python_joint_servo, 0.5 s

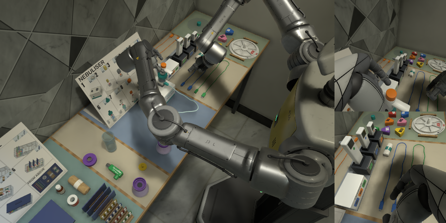R joints 99 73 -124 122 -123 64 24, 528 -369 983, 62 19 -76, -26 -86 -43, 17, tips 16 27 122, 17 74 123, 7 46 80, -11 43 71. L joints 82 9 -59 54 114 -58 -3, 646 -245 1089, -54 -33 -77, -46 89 -6, 38, tips 12 -13 134, 16 -88 135, 7 -47 80, -11 -44 72. Torso joints 802. Base. Camera 331 572 1915, 19 -56 -81, -94 -35 2
right.servo_j([1.724, 1.282, -2.162, 2.129, -2.151, 1.119, 0.414])
right.gripper.move(0.017)
right.move_thumb(0.016, 0.027, 0.122)
right.move_index(0.017, 0.074, 0.123)
right.move_middle(0.007, 0.046, 0.080)
right.move_ring(-0.011, 0.043, 0.071)
left.servo_j([1.436, 0.153, -1.025, 0.937, 1.993, -1.015, -0.054])
left.gripper.move(0.038)
left.move_thumb(0.012, -0.013, 0.134)
left.move_index(0.016, -0.088, 0.135)
left.move_middle(0.007, -0.047, 0.080)
left.move_ring(-0.011, -0.044, 0.072)
torso.move(0.802)
base.move(0.000, 0.000, 0.000)

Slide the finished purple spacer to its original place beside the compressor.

right.servo_j([1.722, 1.280, -2.162, 2.127, -2.153, 1.119, 0.416])
right.gripper.move(0.018)
right.move_middle(0.007, 0.047, 0.080)
left.servo_j([1.441, 0.158, -1.030, 0.943, 2.001, -1.014, -0.051])
left.gripper.move(0.041)
left.move_thumb(0.011, -0.010, 0.135)
left.move_index(0.017, -0.092, 0.137)
left.move_middle(0.007, -0.047, 0.085)
